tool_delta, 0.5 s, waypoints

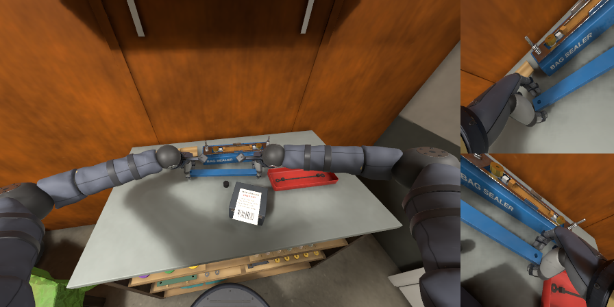R 119 524 446, 0 100 0, -2 0 100, 44, tips 15 18 124, 24 76 125, 6 76 125, -10 40 66, -21 39 59. L -176 523 441, 0 100 0, 2 0 -100, 44, tips 15 -17 124, 23 -76 125, 6 -76 126, -10 -40 66, -21 -39 60. Base. Head 0 43. Camera 547, 0 68 73, 100 0 0

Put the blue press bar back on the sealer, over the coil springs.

R500499501500500500491t500505500i500495500m500495500r500501499l500500499 L500500501500500500490t500494500i500504500m500505500r500500500l500500499 B500500500 E501500
